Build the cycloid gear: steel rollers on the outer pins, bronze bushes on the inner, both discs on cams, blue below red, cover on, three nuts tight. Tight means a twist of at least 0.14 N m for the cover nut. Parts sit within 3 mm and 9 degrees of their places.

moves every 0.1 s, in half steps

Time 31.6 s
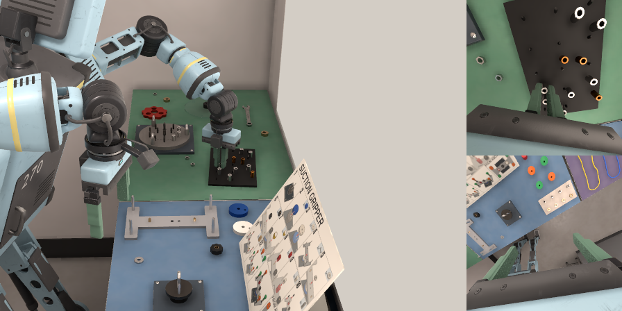C530 R454664483501600500477500403110e379618467 L502754681500600500592500460012e443662715

L490428514500510500500
L479422533501520502500
L462444558501536502500
L446476578501552502500
L440496587501558502500e403574549
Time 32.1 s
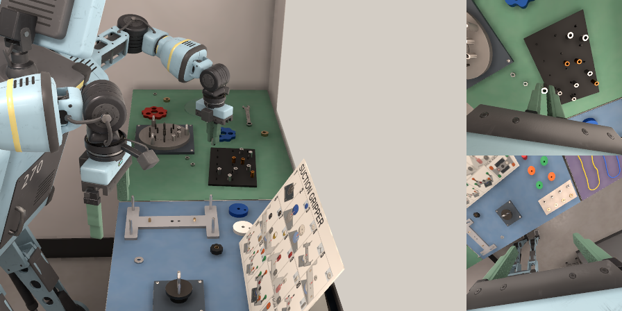C530 R454665483501600500477500403110e379618467 L494737692501600500577499437012e426666726

L438502588501558502500e404584536
L438502588501558502500e405588523
L436502589503558501500e412580512
L435502590503558501500e418570503
L436500589503558501500
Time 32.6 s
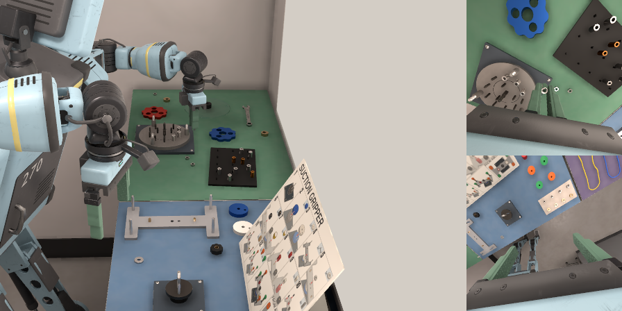C530 R454665483501600500477500403110e379617467 L477737716501600499533499405012e401689732

L439500590501558502500
L438502588502558503500
L442512583504554502500
L450524571503546501500
L469532544501528502500
